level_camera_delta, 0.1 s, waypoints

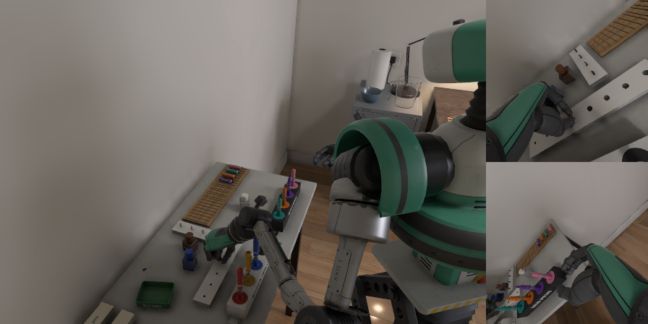R 284 735 1153, -71 30 -64, -51 40 76, 27, tips 15 26 124, 24 68 125, 6 67 125, -10 40 66, -22 39 60. L -60 803 754, 1 100 0, 93 0 -36, 0, tips 15 -38 124, 16 -55 125, 7 -44 70, -10 -41 62, -22 -40 56. Base. Camera 840, 0 54 84, 100 0 0

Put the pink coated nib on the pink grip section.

R500500499501501501501t500499500i500500500m501501500r500500499l500500500 L500506500500501501501t500497500i501503499m500500501r500501501l501500501 B500500500
